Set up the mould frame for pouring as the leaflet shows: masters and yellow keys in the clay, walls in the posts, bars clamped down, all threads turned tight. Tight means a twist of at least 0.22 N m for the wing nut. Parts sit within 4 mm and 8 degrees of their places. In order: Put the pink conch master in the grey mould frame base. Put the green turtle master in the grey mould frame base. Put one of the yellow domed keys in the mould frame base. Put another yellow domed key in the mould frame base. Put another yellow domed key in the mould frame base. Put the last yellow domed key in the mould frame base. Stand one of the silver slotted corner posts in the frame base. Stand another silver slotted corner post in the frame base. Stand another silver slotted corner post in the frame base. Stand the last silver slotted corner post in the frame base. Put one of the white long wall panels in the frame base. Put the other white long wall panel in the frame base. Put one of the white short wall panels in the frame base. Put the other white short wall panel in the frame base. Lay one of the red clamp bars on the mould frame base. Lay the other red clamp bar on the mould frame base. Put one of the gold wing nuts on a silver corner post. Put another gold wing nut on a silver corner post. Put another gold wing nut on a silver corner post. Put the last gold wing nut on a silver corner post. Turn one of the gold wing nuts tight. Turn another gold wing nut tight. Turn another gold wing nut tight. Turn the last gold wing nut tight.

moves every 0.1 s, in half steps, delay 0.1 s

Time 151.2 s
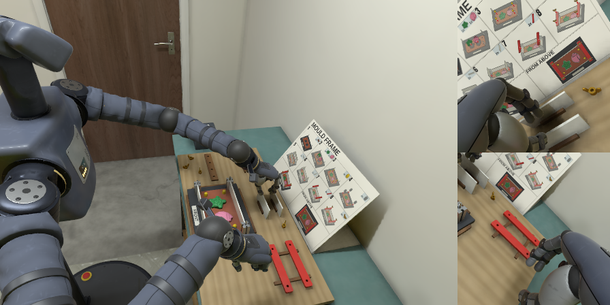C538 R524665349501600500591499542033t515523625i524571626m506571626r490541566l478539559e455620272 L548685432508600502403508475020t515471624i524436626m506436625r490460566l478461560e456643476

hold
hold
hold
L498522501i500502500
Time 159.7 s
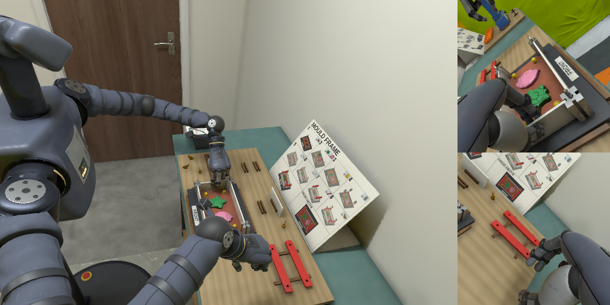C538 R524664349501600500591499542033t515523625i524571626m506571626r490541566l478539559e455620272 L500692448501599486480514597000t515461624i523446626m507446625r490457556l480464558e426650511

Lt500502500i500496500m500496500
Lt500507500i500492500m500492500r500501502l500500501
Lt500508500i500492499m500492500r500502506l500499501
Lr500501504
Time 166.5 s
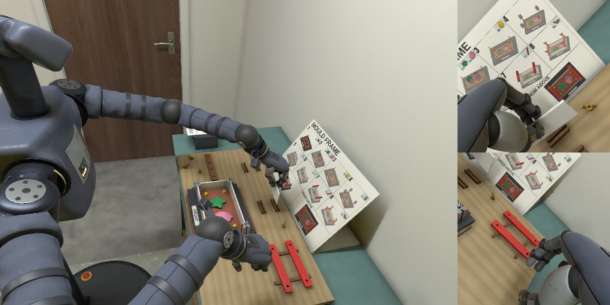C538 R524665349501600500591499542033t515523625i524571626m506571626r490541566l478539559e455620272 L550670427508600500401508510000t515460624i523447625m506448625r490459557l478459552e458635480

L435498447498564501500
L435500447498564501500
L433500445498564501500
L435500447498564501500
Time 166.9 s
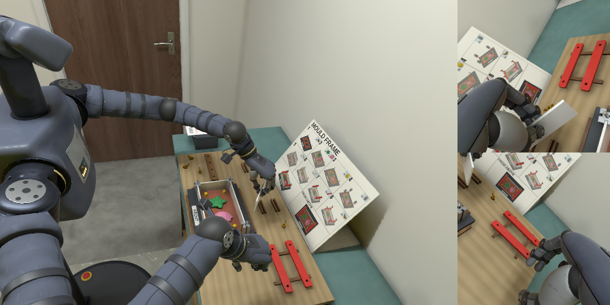C538 R524665349501600500591499542033t515523625i524571626m506571626r490541566l478539559e455620272 L536669416507600496416508553000t515460624i523447625m506448625r490457556l478459551e454638485

L435500447498564501500
L435502447498562501500
L436506445498562501500t504464480
L441520449500558500500
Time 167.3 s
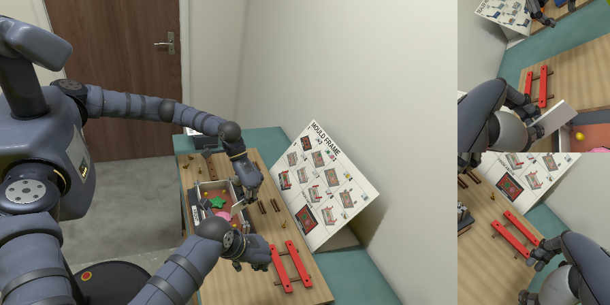C538 R524665349501600500591499542033t515523625i524571626m506571626r490541566l478539559e455620272 L521669404505600493449508586000t515460624i523447625m506448625r490457556l478459551e454640484

L451534459500548500500e504512479
L469540476500530503500
L487538490500512503500
L496524498
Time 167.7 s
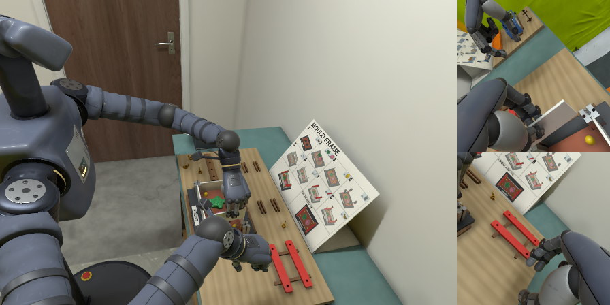C538 R524665349501600500591499542033t515523625i524571626m506571626r490541566l478539559e455620272 L512676397502600493476507597000t515460624i523447625m506448625r490457556l478459551e454643481

hold
hold
L500502500l502502504
hold
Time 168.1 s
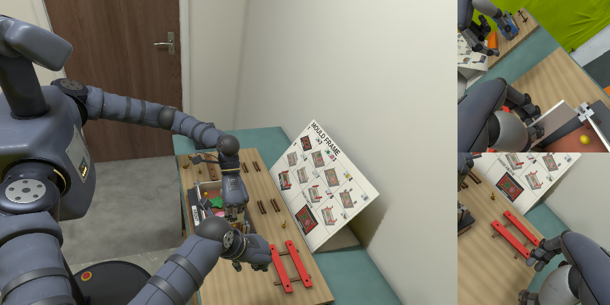C538 R524665349501600500591499542033t515523625i524571626m506571626r490541566l478539559e455620272 L512677397502600493476508597000t515460624i523447625m506448625r490457556l478459552e454644481

Ll502502504
Ll502502503
Ll502502503
Ll502502503
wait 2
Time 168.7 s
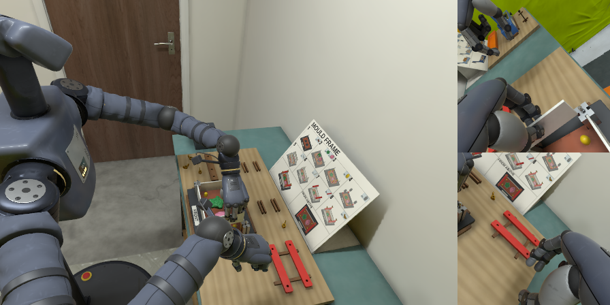C538 R524665349501600500591499542033t515523625i524571626m506571626r490541566l478539559e455620272 L512677397502600493476508597000t515460624i523447625m506448625r490457556l481464558e454644480

hold
L499504498499504498500
L500506497499508498500
L500508497497512500500
L500508497497512500500
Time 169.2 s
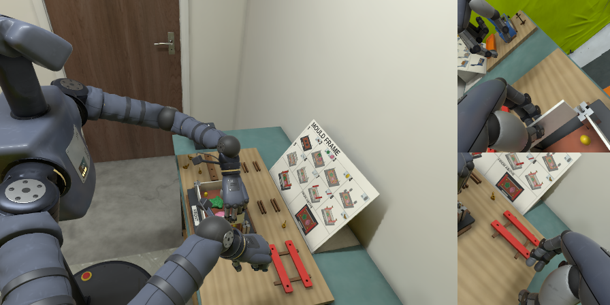C538 R524664349501600500591499542033t515523625i524571626m506571626r490541566l478539559e455620272 L512678396502600491481509598000t515460624i523447625m506448625r490457556l481464558e454644479

L499508496499510498500
L500506497
L500506500
L500506500
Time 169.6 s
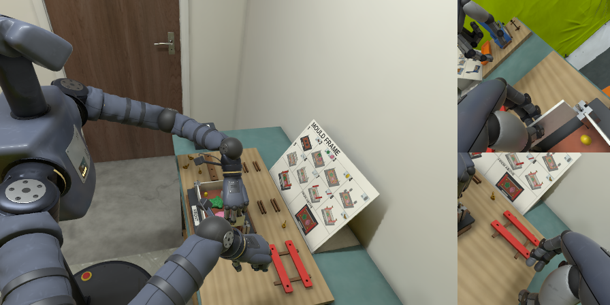C538 R524665349501600500591499542033t515523625i524571626m506571626r490541566l478539559e455620272 L512679396502600491486509599000t515460624i523447625m506448625r490457556l481464558e455645478

hold
L500504503
L498504504
L498506501
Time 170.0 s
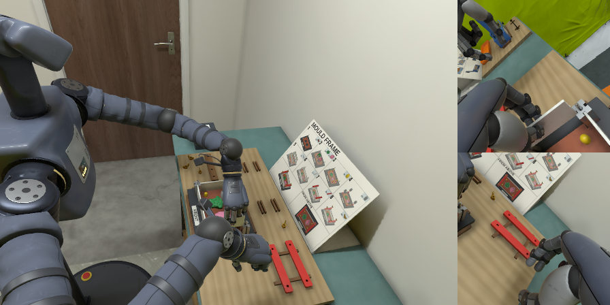C538 R524665349501600500591499542033t515523625i524571626m506571626r490541566l478539559e455620272 L512680396502600491486509599000t515460624i523447625m506448625r490457556l481464558e454645479

L499506498
L500506500
L500506500
hold
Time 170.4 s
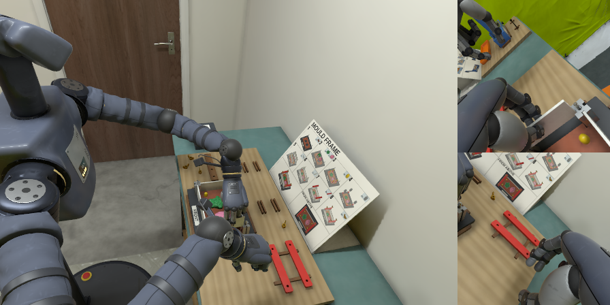C538 R524665349501600500591499542033t515523625i524571626m506571626r490541566l478539559e455620272 L512681396502600491486509599000t515460624i523447625m506448625r490457556l481464558e454646478

hold
hold
L500518500
L500536500500498500500
L500546500
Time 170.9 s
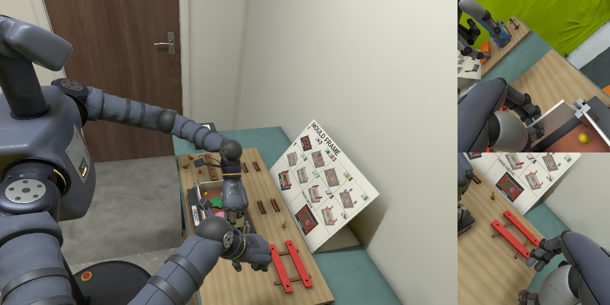C538 R524665349501600500591499542033t515523625i524571626m506571626r490541566l478539559e455620272 L512683396502600491486509599000t515460624i523447625m506448625r490457556l481464558e453648478

L501542502500498500500
L500534500
L500522500
hold
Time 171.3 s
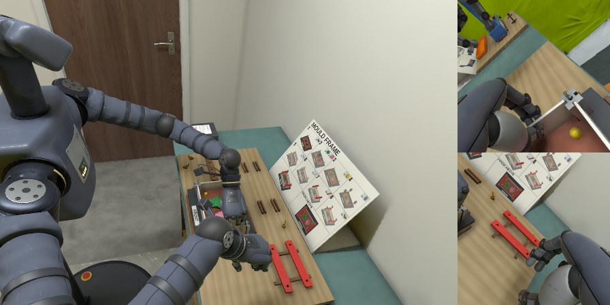C538 R524665349501600500591499542033t515523625i524571626m506571626r490541566l478539559e455620272 L513691396502600491484509598000t515460624i523447625m506448625r490457556l481464558e452651477

hold
hold
Rt500499500i500502500m500501500 Lt502481492i498510496m499510495l500501501
Lt500501500i500501500m500501500l500499500
Lt500501500i500499500m500499500l500499500
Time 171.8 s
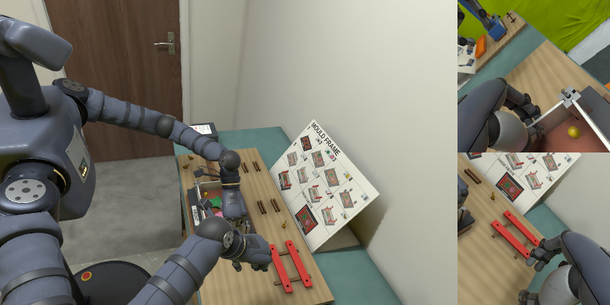C538 R524665349501600500591499542035t515522625i524572626m506572626r490541566l478539559e455620272 L512691396502600491484509598000t515461624i522446625m505448625r490457556l480464559e452651477

L500504500t500502500i500497500m501497500l501500500
Lt500502500i500496500m500496500
Lt500504500i500494500m500493500r500501502l500499500
Lt500504500i501496500m501495500r500502506
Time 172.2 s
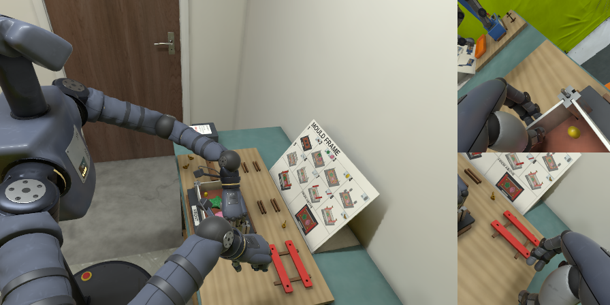C538 R524665349501600500591499542035t515522625i524573626m506572626r490541566l478539559e455620272 L513692396502600491484509598007t515464624i523442625m505443625r490457556l480464559e452651477

Lr500501504
Lr500503504l500499500
Lm500499500r500502504
R508504507 L500494500l500499501
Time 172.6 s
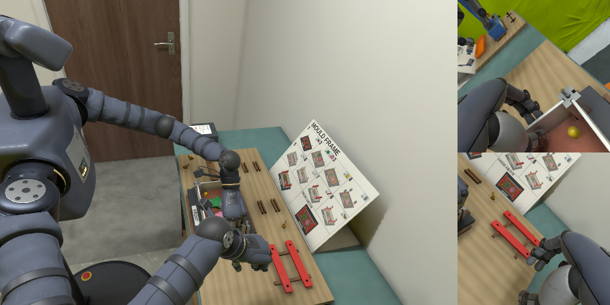C538 R524665349501600500591499542035t515522625i524573626m506572626r490541566l478539559e455620272 L513692396502600491484509598012t515467624i523439625m506440625r490460562l479462559e452651477

R522510516499504498500 L500478500l500499501
R542518529499508498500 L501466502r500500502
R560526540500510500500 L501462502
R572532548502512499500 L501458504500498500500r500499501e508474514
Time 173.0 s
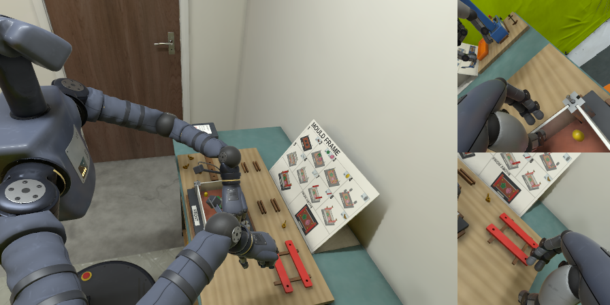C538 R532668355501600500593499538036t515522625i524573626m506572626r490541566l478539559e463623279 L513685396502600491484509598013t515467624i524439625m506439625r490461565l479461560e453648478

R578534554500516497500 L497454510500496500500r500499501e507470520
R577540555500516497500 L493452520500492500500
R571548551500514497500 L491450534500486500500
R557562539500510497500 L487456555501478502500
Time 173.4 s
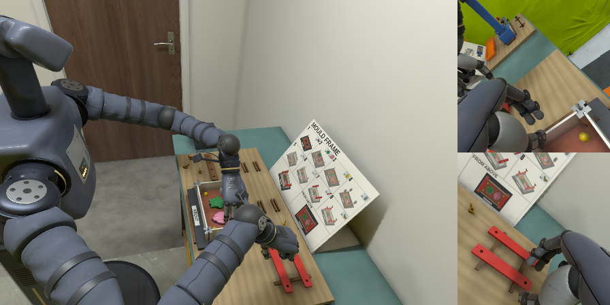C538 R549676366501600501596498528036t515522625i524573626m506572626r490541566l478539559e476629294 L512674400503600491478509597013t515467624i524439625m506439625r490460566l479461560e453643484

R539572525499506496500e521526542 L481468577501468502500
R521568514500504497500e509524526 L477482593503462500500
R508554507500502497500e502518513 L473490601504458502500
R501534502 L473494603502456503500
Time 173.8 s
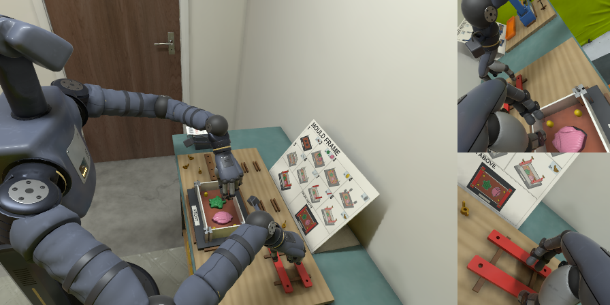C538 R555690370503600500597497524036t515522625i524573626m506572626r490541566l478539559e479634300 L507669419504600494453507588013t515467624i524439625m506439625r490460566l479461560e443641501

R499516498 L473496603502456503500
L473496603502458503500
L474496605502458503500
L474498605502456503500
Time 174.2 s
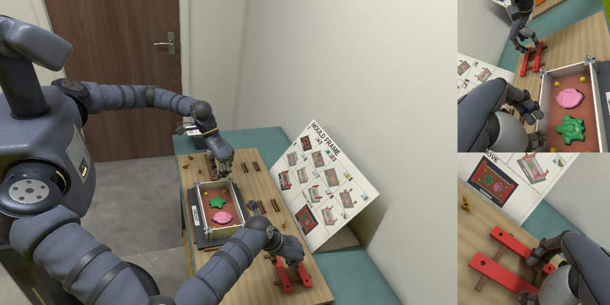C538 R555692369503600500597497524036t515522625i524573626m506572626r490541566l478539559e479635300 L501668442504600496427505568013t515467624i524439625m506439625r490460566l479461560e427639516

L474496605502456503500
L473496603502456503500
L476496604502456503500e430468540
L476496604502456503500
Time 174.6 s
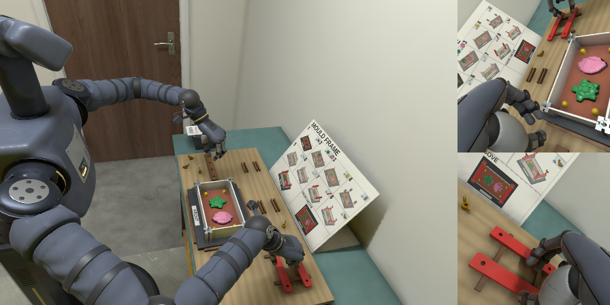C538 R555691369503600500597497524036t515522625i524573626m506572626r490541566l478539559e479635300 L496667465503600499408503540013t515467624i524439625m506439625r490460566l479461560e411634526

L474494605501458504500
L474496602501458504500
L477496593500460503500
L481498574501468502500
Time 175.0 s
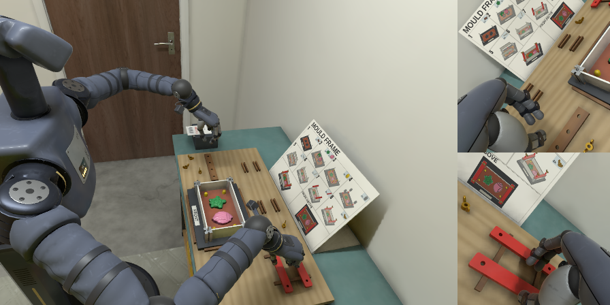C538 R555691369503600500597497524036t515522625i524573626m506572626r490541566l478539559e479635300 L490665487501600499400501509013t515467624i524439625m506439625r490460566l479461560e397629531

L487498555501478502500
L493500533501486502500
hold
L500502503
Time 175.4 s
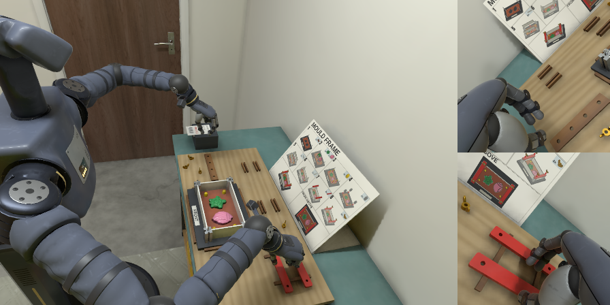C538 R555691369503600500597497524036t515522625i524573626m506572626r490541566l478539559e479635300 L488665495500600500400500497013t515467624i524439625m506439625r490460566l479461560e393627532

hold
hold
R500514503t501504499i500498499m500498499
R500528503t501508499i500496500m500496499r500500498l501500499
R498538501t500503500i500499500m500499500r500499500l501500500
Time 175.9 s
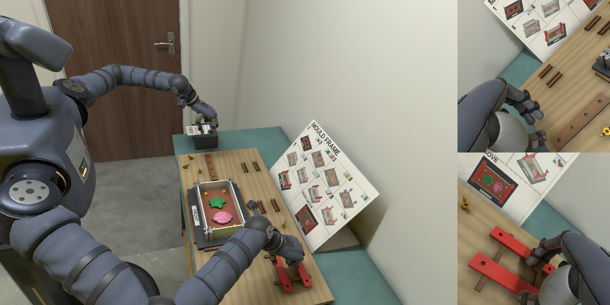C538 R555693370503600500597497525033t515524624i524571625m506571625r490541566l478539559e479637301 L488665495500600500400500498013t515467624i524439625m506439625r490460566l479461560e393627532

R500540500500502500500t500505500i500497500m500498500r500500499l500500499
R500534500t500496501i500501500m500501501r500500501l500500501
R500526500r500500501
R498516501i500501500m500501500
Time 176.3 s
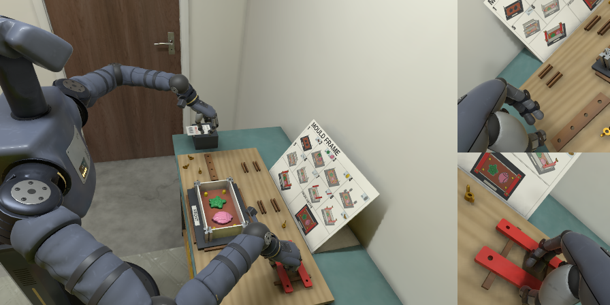C538 R555700370503600500597497524028t515526624i524570625m506570625r490540565l479539559e478640302 L489665495500600500400500498013t515467624i524439625m506439625r490460566l479461560e393627532

Rt500498500
R500502500
hold
Rt500506500i500496500m500496500
Rm500495500
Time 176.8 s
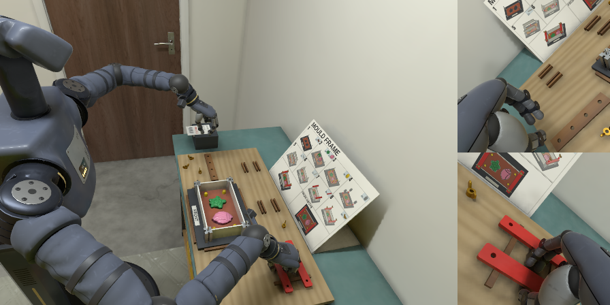C538 R555702370503600500597497524030t515524625i524570625m506570625r490540566l479539560e478640302 L488665495500600500400500498013t515467624i524439625m506439625r490460566l479461560e393627532

Rt500506500i500495500m500495500
Rt500501500i500495500m500495500
Ri500495500m500498500
Rt500505499i500499500
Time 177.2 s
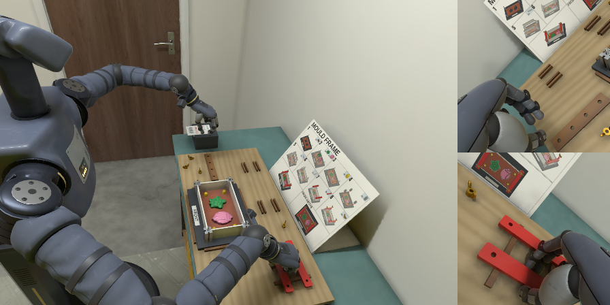C538 R555701370503600500597497524022t515527625i524564626m506564626r490540566l479539560e478640302 L489665495500600500400500498013t515467624i524439625m506439625r490460566l479461560e393627532

Rt501514496i499497499m500496498r500500498l500500498
Rt502522493i499494498m500492497r500500497
R500500500t502522493i499491497m500490496l501500497
R500486500t502521493i499489496m499489495r500500497
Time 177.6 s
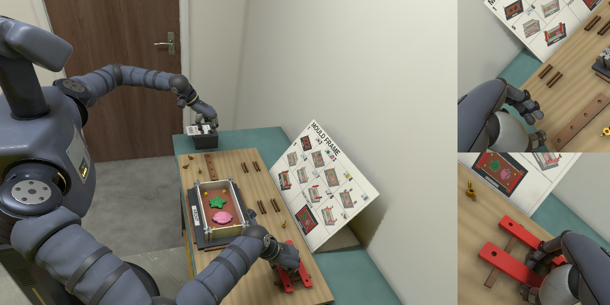C538 R555702370503600500597497524019t515531624i524565626m507565625r490540563l479539557e478640302 L489665495500600500400500498013t515467624i524439625m506439625r490460566l479461560e393627532

R498470501500498500500r500500497l501501498
R495458504500494500500l500500498
R489452506500490500500m500490496r500500497l500500498e502470486
R478448511500478500500
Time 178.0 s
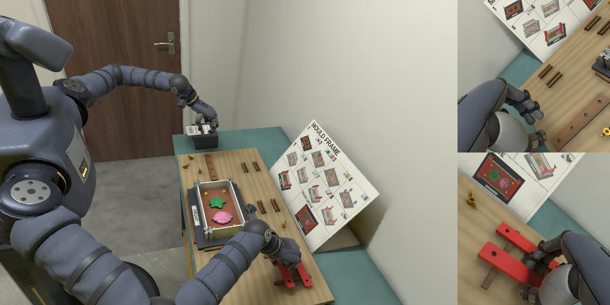C538 R554693371503600501596497528019t515531624i524564625m506564625r490540560l479540555e479636300 L489665495500600500400500498013t515467624i524439625m506439625r490460566l479461560e393627532

R467450520500466500500i498490497r500501497l500501498
R457464525500454500500
R449478531500444500500
R445488534500440500500r499501498l500501498
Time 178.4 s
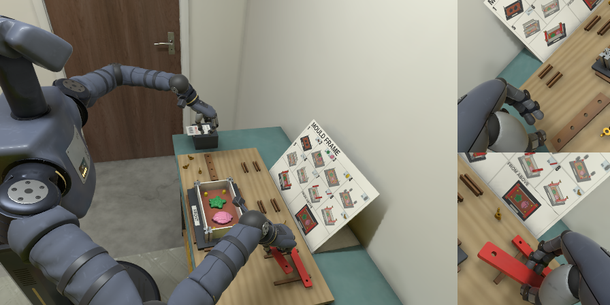C538 R545685376503600501582496557019t515531624i523564625m506564625r490541558l479541553e477632296 L488665495500600500400500498013t515467624i524439625m506439625r490460566l479461560e393627532

R444492535500440500500
R444492532501440502500
R443492533501440502500r500502499
R444492535500438500500
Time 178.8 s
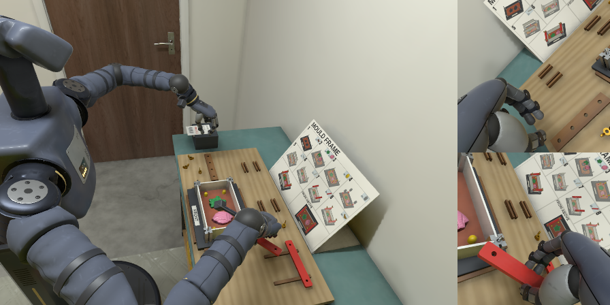C538 R533682383503600502549497587019t515531624i523564625m506564625r490542556l478542551e476631295 L489665495500600500400500498013t515467624i524439625m506439625r490460566l479461560e393627532

R444492535498438501500e511496514
R445492534498440501500e514498522
R445492534501440502500e515504526
R449496531501444502500e515506526
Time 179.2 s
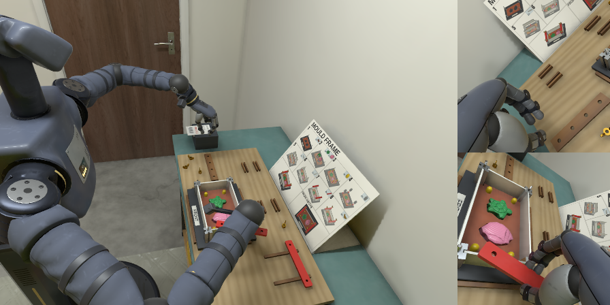C538 R521680391502600503505497600019t515531624i523564625m506564625r490543556l478542551e479631299 L489664495500600500400500498013t515467624i524439625m506439625r490460566l479461560e393627532

R455500527500452500500e516504528
R467508520500466500500
R480514513501478502500
R489512506
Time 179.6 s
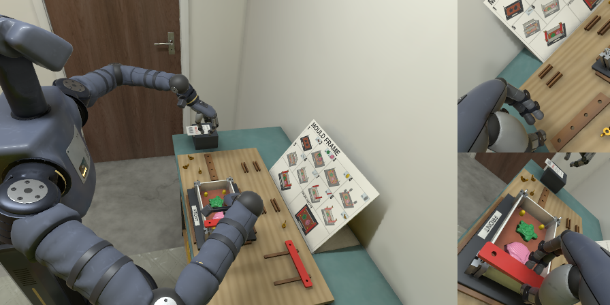C538 R513681396500600503478497598019t515531624i523564625m506564625r490543556l478542551e481633303 L489665495500600500400500498013t515467624i524439625m506439625r490460566l479461560e393627532

hold
R500502500500500500500
hold
Rl501499503
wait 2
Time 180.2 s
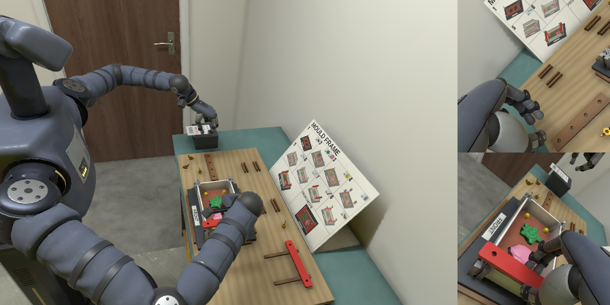C538 R513682396500600504477497597019t515531624i523564625m506564625r490543556l478541552e481634304 L489665495500600500400500498013t515467624i524439625m506439625r490460566l479461560e393627532

Rl501499502
hold
Rl501499502
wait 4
R502504499499500498500
R500508497
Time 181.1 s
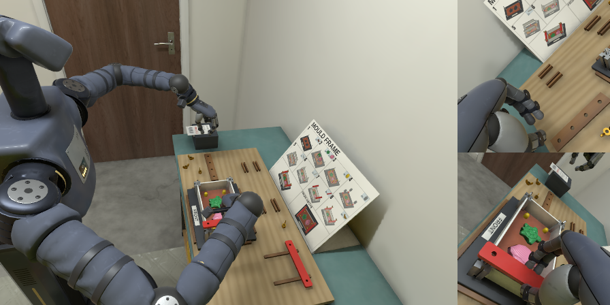C538 R513682396500600504477497597019t515531624i523564625m506564625r490543556l479539556e481634304 L489665495500600500400500498013t515467624i524439625m506439625r490460566l479461560e393627532

R500512497500498497500
R499512498
R500510500
R500510500
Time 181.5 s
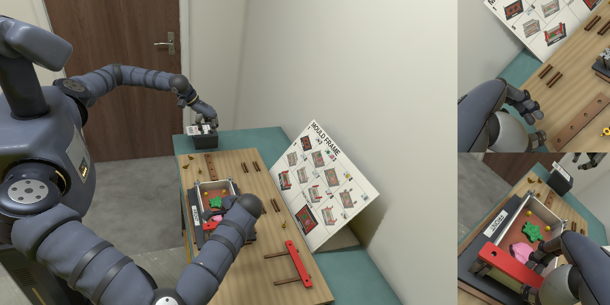C538 R513684396502600503476497597019t515531624i523564625m506564625r490543556l479539556e481634303 L489665495500600500400500498013t515467624i524439625m506439625r490460566l479461560e393627532

R500510500
hold
R500504500
hold
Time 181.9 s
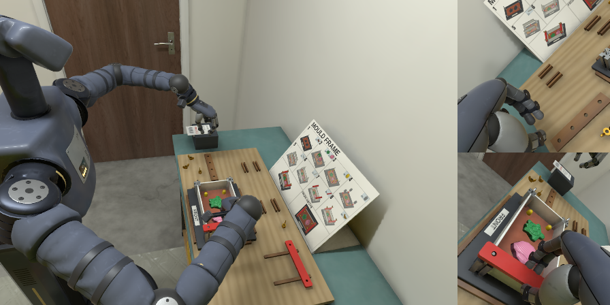C538 R513685396502600503476497597019t515531624i523564625m506564625r490543556l479539556e481635304 L489665495500600500400500498013t515467624i524439625m506439625r490460566l479461560e393627532

hold
hold
R500504500
R500506500
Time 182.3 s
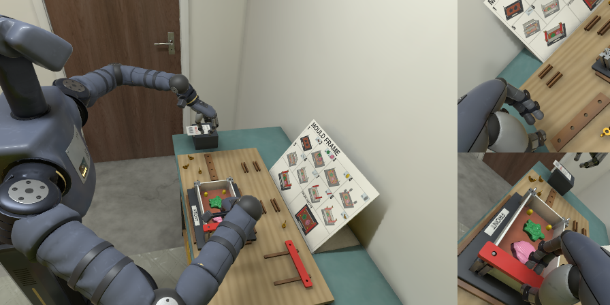C538 R513685396502600503476497597019t515531624i523564625m506564625r490543556l479539556e481635304 L489665495500600500400500498013t515467624i524439625m506439625r490460566l479461560e393627532

hold
R498504501
R500506500
R500506497
hold
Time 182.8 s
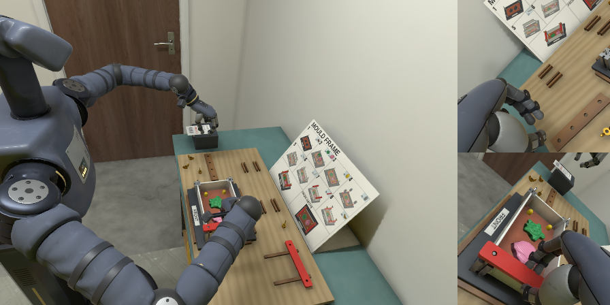C538 R513686396502600503476497597019t515531624i523564625m506564625r490543556l479539556e481636304 L489665495500600500400500498013t515467624i524439625m506439625r490460566l479461560e393627532

R503500500
R500502500
R497502500
hold
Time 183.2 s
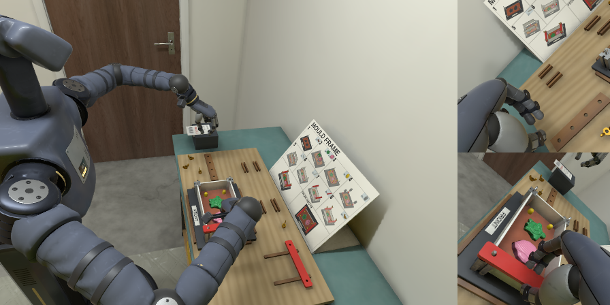C538 R513686395502600503476497597019t516531624i523564625m506564625r490543556l479539556e481636304 L488665495500600500400500498013t515467624i524439625m506439625r490460566l479461560e393627532

R501504502
R501508502
R500510500
R500508500
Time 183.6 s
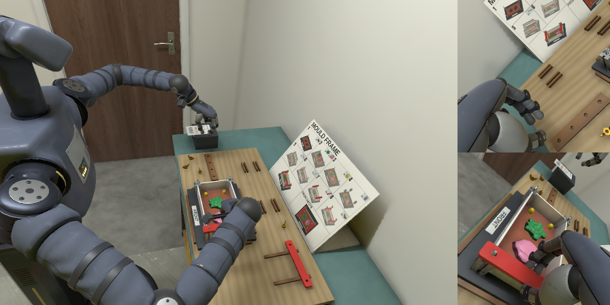C538 R513687396502600503476497597019t515531624i523564625m506564625r490543556l479539556e481636304 L488665495500600500400500498013t515467624i524439625m506439625r490460566l479461560e393627532

hold
R500504500
hold
Rt501517495i499492498m500492497l500499501
Rt500507498i500497499m500497499
Rt500499500i500501500m500501500l500501500
Rt500498500i500502500m500502500l500501499
Rt500497500i500503500m500503500
Rt500496500i500504500m500504500
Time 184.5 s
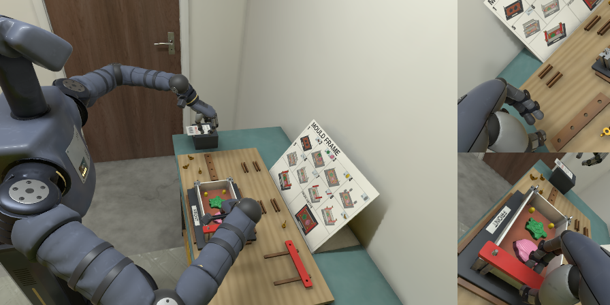C538 R513688396502600503476497597024t515528624i524567625m507567625r490543556l478539555e481636304 L488665495500600500400500498013t515467624i524439625m506439625r490460566l479461560e393627532

Rt500493500i500506500m500506500r500499502l501500502
Ri500504500m500504500r500497504l501499502
Rr500498504l501500503
Rt500499500r500498507l500500502
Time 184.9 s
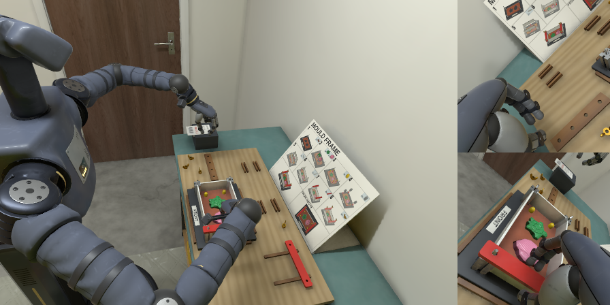C538 R513688396502600503476497597035t515522624i524572625m507572625r490541559l479539558e481636304 L488665495500600500400500498013t515467624i524439625m506439625r490460566l479461560e393627532

R500500500
R500488500l500500501
R500472500r500500502
R503460498500502500500r500500502
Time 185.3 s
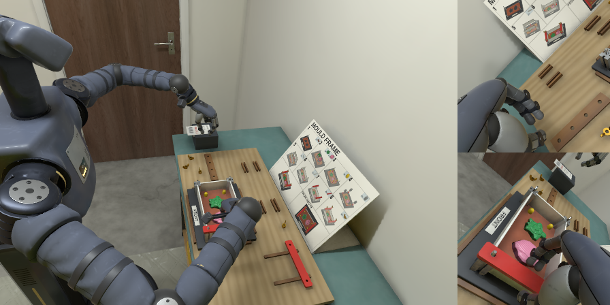C538 R513685396502600503476497597036t515521624i524572625m507572625r490540565l478539559e481635304 L489665495500600500400500498013t515467624i524439625m506439625r490460566l479461560e393627532

R509454496500508500500
R529458488500524500500
R551470481498542501500e499472486
R571484474500556500500e497472482
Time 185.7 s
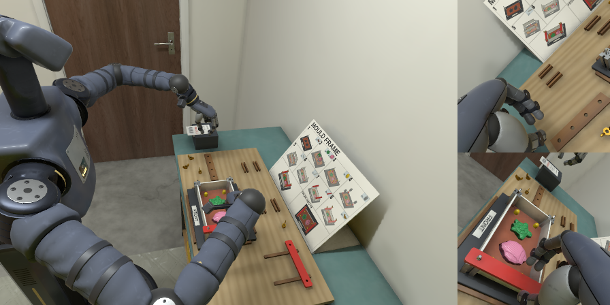C538 R519676393502600503494497600036t515521624i524572625m507572625r490540566l478539559e481630301 L488665495500600500400500498013t515467624i524439625m506439625r490460566l479461560e393627532

R580498470500562500500
R581504468501564502500
R583506470500566500500
R584504469500566500500
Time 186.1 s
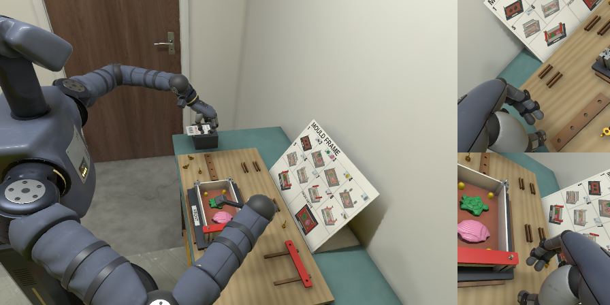C538 R537675386502600502540498592036t515521624i524572625m507572625r490540566l478539559e480628299 L489665495500600500400500498013t515467624i524439625m506439625r490460566l479461560e393627532

R583504470502566499500
R583506470502566499500
R583508470500566500500
R583512470500566500500e517494532
